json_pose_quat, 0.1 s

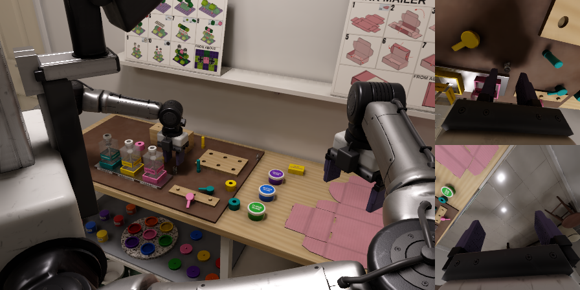R 561 -188 327, 0 0 -100, 0 -100 0, 94. L 456 446 71, 0 0 -100, 57 -82 0, 37. Base. Camera 70 -513 728, 44 74 -51, 87 -50 1
{"right": {"position": [0.561, -0.188, 0.327], "rotation": [0.001, 1.000, 0.000, 0.000], "gripper": 0.094}, "left": {"position": [0.456, 0.446, 0.071], "rotation": [0.000, 0.954, 0.301, -0.001], "gripper": 0.037}, "base": [0.000, 0.000, 0.000]}

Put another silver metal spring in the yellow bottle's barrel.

{"right": {"position": [0.560, -0.187, 0.327], "rotation": [0.000, 1.000, 0.000, 0.000]}, "left": {"position": [0.457, 0.445, 0.061], "rotation": [0.000, 0.954, 0.300, 0.001]}}
